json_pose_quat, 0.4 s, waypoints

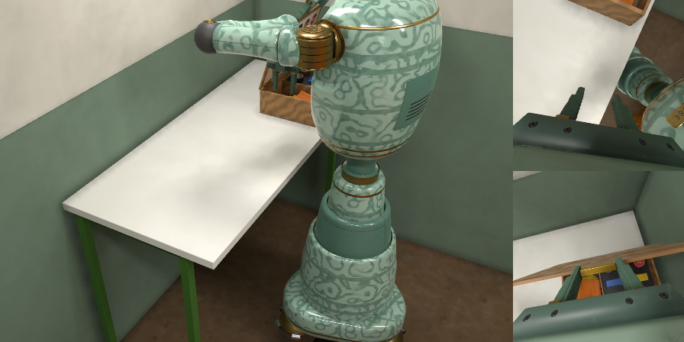R 509 -293 353, 55 15 -82, 26 -97 0, 60. L 298 57 232, 0 0 -100, -94 -35 0, 50. Base. Camera -809 1352 1075, 57 -59 -57, -72 -69 0
{"right": {"position": [0.509, -0.293, 0.353], "rotation": [0.039, -0.947, -0.124, -0.295], "gripper": 0.060}, "left": {"position": [0.298, 0.057, 0.232], "rotation": [0.001, -0.821, 0.571, -0.002], "gripper": 0.050}, "base": [0.000, 0.000, 0.000]}

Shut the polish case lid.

{"right": {"position": [0.484, -0.298, 0.345], "rotation": [0.039, -0.948, -0.124, -0.291], "gripper": 0.057}, "left": {"position": [0.298, 0.057, 0.233], "rotation": [-0.001, -0.817, 0.577, -0.002]}}
